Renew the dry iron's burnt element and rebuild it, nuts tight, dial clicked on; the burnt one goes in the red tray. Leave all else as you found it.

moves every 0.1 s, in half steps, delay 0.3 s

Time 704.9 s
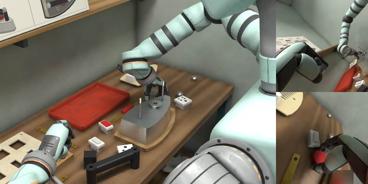C529 R519663523500600500581500559034t513515604i520562605m505562605e561577509 L467624418518553583488585449000t518463567i515461604m505463562e466610300

Rt500490500i500511500m500510500
Rt500497500i500508500m501507500
R503498501t500501500
R503496501i501500500
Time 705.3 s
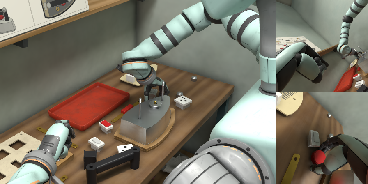C529 R519663523500600500581500559051t513508604i520571605m505571605e561577509 L467624418518553583488585449000t518463567i515461604m505463562e466610300

Rt500502500i500498500m500500501
R502494499t500505500m500498500
R502492499t501513499i499494500m499493499
R503492498t501521497i499490500m499489499
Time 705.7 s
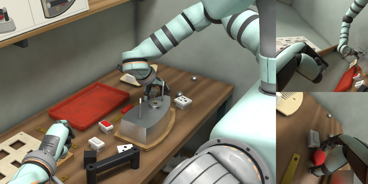C529 R519663523500600500581500559056t513507604i520576605m506576605e561577509 L467624418518553583488585449000t518463567i515461604m505463562e466610300

R503484498t501520497i499488500m499488499
R503470501t499490501i501501500m500501501
R503444501t499484501i501504500
R502412499t499483502
